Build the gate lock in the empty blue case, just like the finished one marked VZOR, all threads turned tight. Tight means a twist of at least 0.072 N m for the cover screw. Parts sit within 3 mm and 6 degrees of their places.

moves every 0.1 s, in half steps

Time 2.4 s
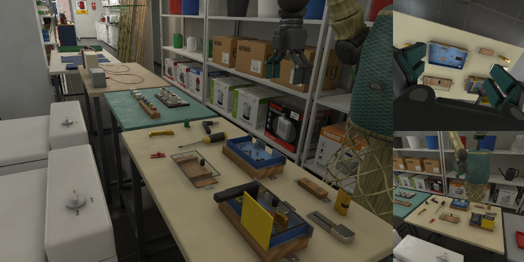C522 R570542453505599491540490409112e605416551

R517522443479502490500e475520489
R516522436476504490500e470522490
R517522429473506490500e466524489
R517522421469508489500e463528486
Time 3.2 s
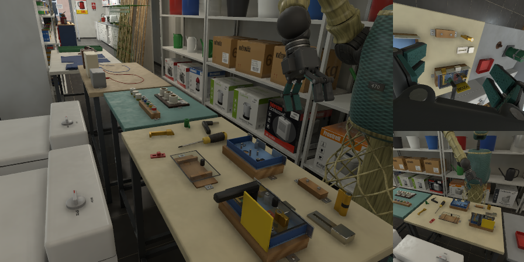C522 R575551419515585450522447418112e591428542

R493518411463526491500e452550483
R485520417466528491500e451554482
R476524422469532491500e449560483
R468526431472538494500e448564482
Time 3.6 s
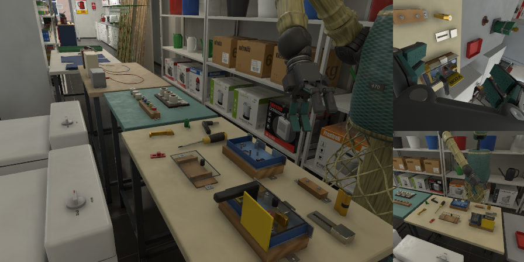C522 R571556402506570429501429429112e582439537

R461532441475542494500e449566483
R455538452479544496500e451568482
R448550467486546497500e452574480
R446558480492548497500e453576482
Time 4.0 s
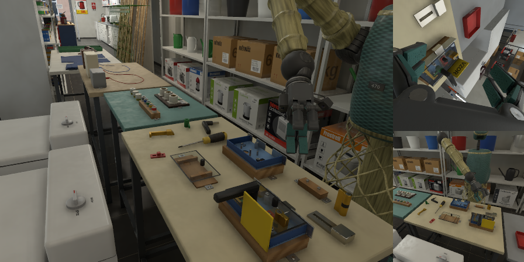C522 R561565393484561423478421442112e572453532

R448564490497550497500e458578480
R451566498503552497500e462578476
R455566500510550496500e468578470
R463560494514548494500e475576463
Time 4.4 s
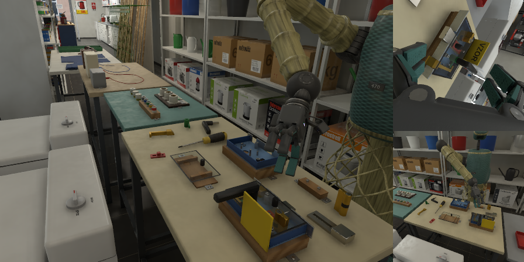C522 R551579392460565436456425451112e564469527

R476550490517546494500e483572455
R489534480520540492500e490564450
R501522473520534489500e496558448
R516512468520528486500e502552445
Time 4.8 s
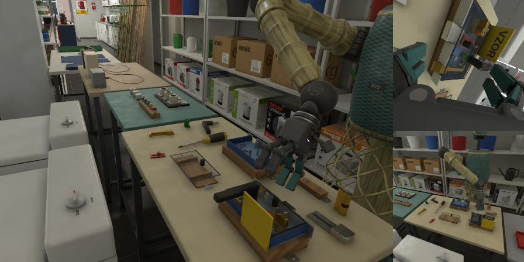C522 R549586388451577459437436456112e561483517

R526506466521524482500e506548446
R535502465521520479500e510544445
R542500466520516477500e511540449
R550498470520512475500e511538455
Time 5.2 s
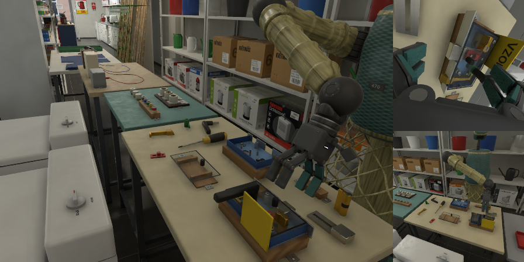C522 R557586380460589478422454457112e563492506

R554496475518508473500e511536460
R554494477516504473500e511534463
R555494479516502473500e513530465
R554492483514502475500e511528469
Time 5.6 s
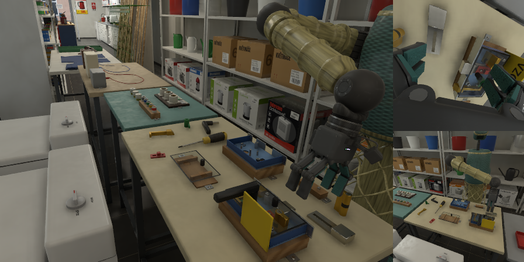C522 R569585376479597491414477455112e566500498

R551492486513500476500
R542490489510498479500
R538490490509498480500
R533492493506498483500
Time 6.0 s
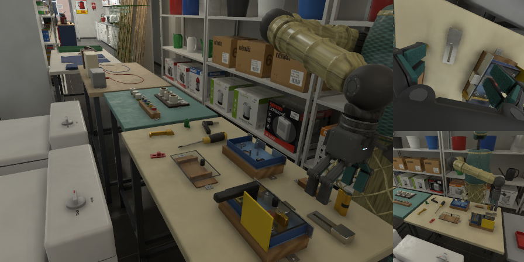C522 R578583374493600498412492453112e568504493

R524492493504498487500
R516494496503500492500
R510498499501500496500
hold
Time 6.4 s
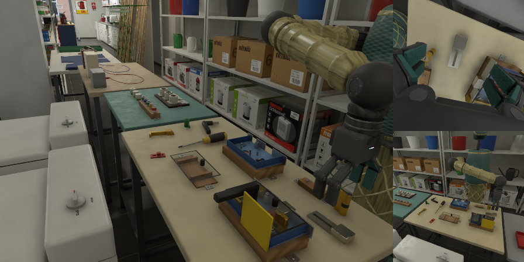C522 R582582373500600500412500452112e569506491

hold
R500502500500500500460
R501512501500500500460
R500528503500500500460
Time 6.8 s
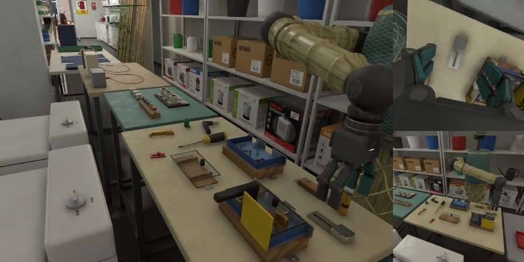C522 R582584373500600500412500452076e569506491

R499550504501500499460
R500568506501500499475
R500574506
R501570504
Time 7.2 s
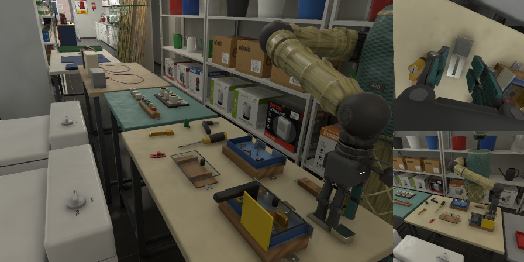C522 R582598374501600501412501452046e568513491

R500552503
R500532500
R500512500
hold
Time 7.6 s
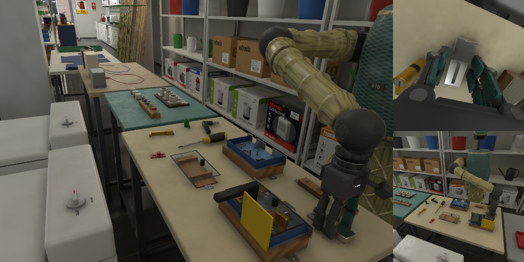C522 R582604374500600501412501452046e568518490

hold
R500500500499498499460
R500500500499498499460
R500500500500500500460
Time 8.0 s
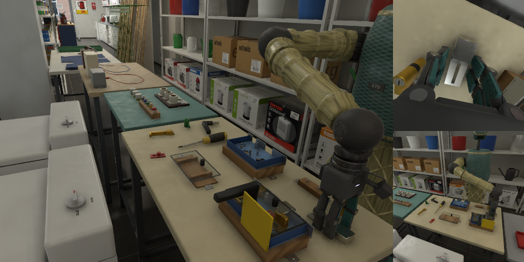C522 R582604374501600500413501451046e568518491

hold
hold
R500500500500500500465
hold
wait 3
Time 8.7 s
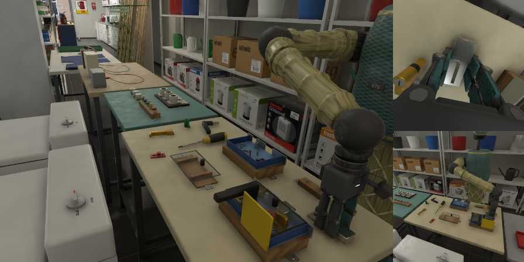C522 R582604374501600500412501452034e568518490

R500484503
R500466506500496500500
R494436517500488500500
R487414535500478500500
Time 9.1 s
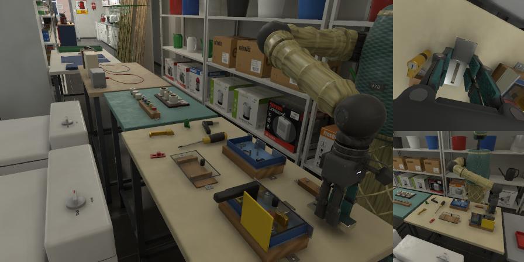C522 R581595377500600500416500446034e567514493

R479414564500464500500
R470432589500450500500
R463456605501438499500
R462476612501432499500e455494610
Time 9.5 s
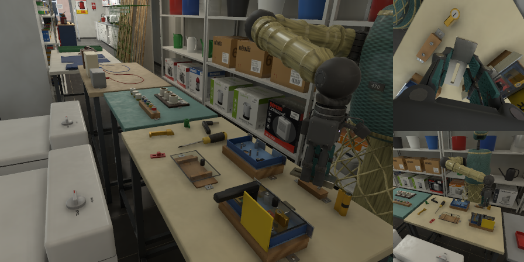C522 R574582396500600500443500418034e558505511

R460490613503432500500e459504612
R460496616501432501500
R460498616501430499500
R460500616501430499500
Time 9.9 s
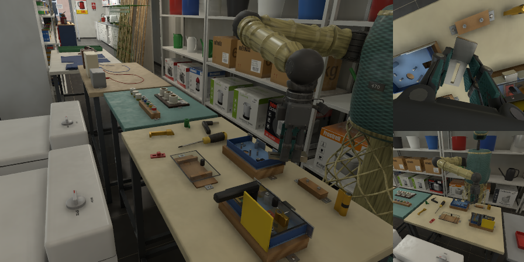C522 R567582417500600500484500401034e550505535

R459500614503430500500
R460502613501432501500
R467508598501440501500e491518599
R474516579501452499500e496520578
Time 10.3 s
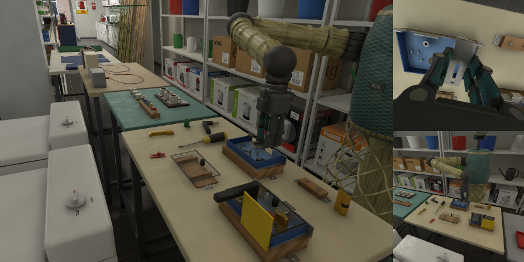C522 R558583442500600500536500407034e547507559

R486526545501472499500
R496526516
R501516501
R501502499501500501500
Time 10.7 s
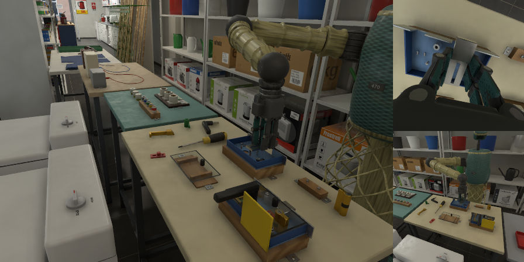C522 R556588446500600500543500410034e547510565

hold
hold
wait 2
R501498499
R500498497
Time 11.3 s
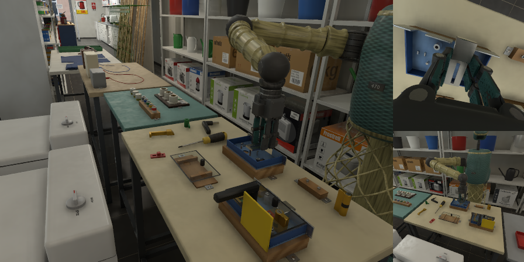C522 R556587446500600500543501410034e547510564

hold
R501498499
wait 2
R500498503
R500500506501500499500
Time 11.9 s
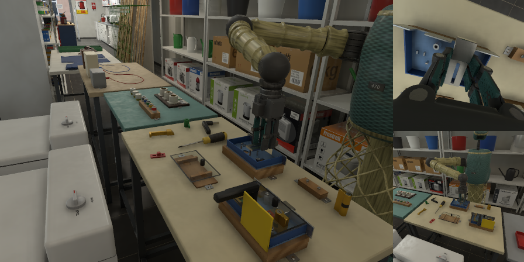C522 R556587446500600501544501410034e547510564

R500502508
R500504506
R501504501
R503506500
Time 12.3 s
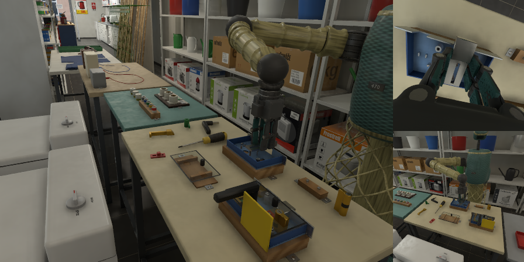C522 R556588447500600501544501410034e547510565

R501506499
R500508500
R500508500
R500508500
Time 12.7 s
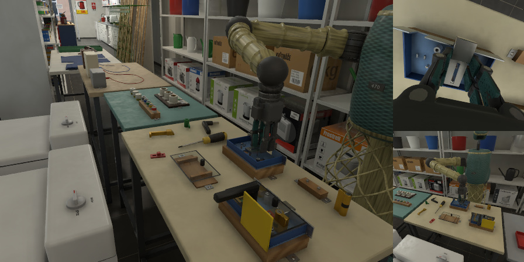C522 R556591447500600501544501410034e547511565

R500508500
R503508500
R503508500
R501508499
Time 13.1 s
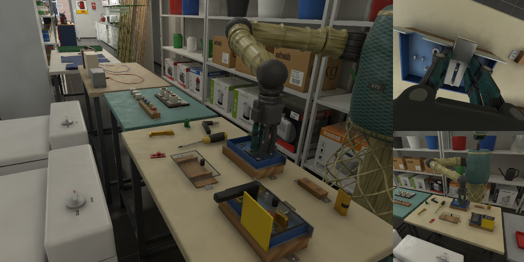C522 R556593447500600501544501410034e547512565

R500508500
R500508500
R500506500
R501504499
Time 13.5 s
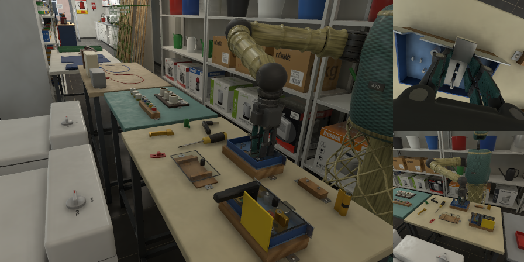C522 R556595447500600501543501410034e547513564

R501504499
hold
R500500500
hold
hold
